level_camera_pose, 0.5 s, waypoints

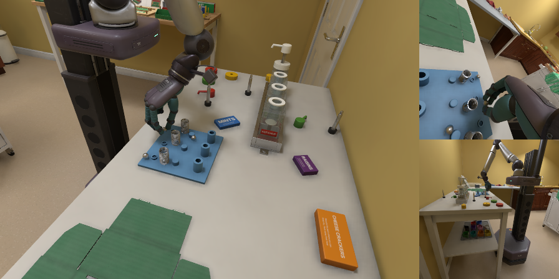R -103 380 511, 0 100 0, -84 0 -54, 8, tips 14 34 124, 24 59 126, 6 56 125, -10 40 62, -21 40 56. Base. Camera 1289, 4 63 78, 100 -7 0
R474595378500600500416500446008t500500500i500500500m500500500r500500500l500500500 B500500500

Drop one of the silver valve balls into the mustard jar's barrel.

R499581393500600500454500411000t502506499i499495498m500498499r500501499l500501499
